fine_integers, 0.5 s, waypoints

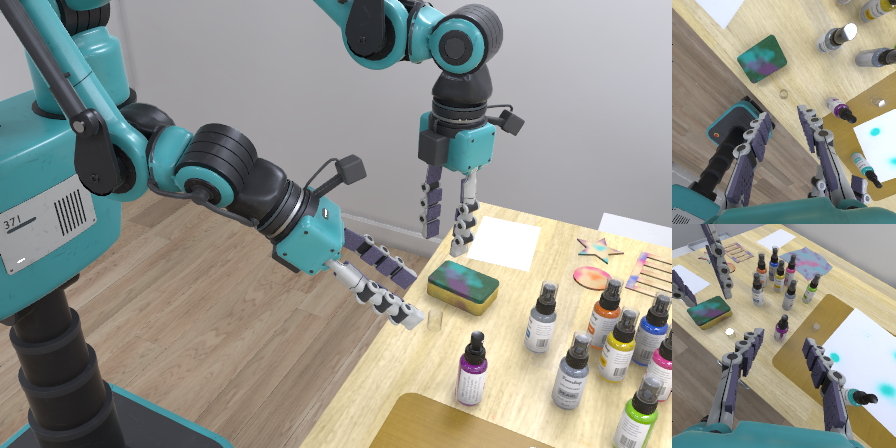R 701 10 1031, 67 37 -64, 48 -88 0, 60. L 699 161 1026, 0 0 -100, 89 -45 0, 42. Camera 897 -516 1478, -40 74 -54, 88 47 0
70144,997,103100,-25894,-6569,-12055,6019,69894,16099,102635,26714,16505,-4,4200

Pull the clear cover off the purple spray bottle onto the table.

done
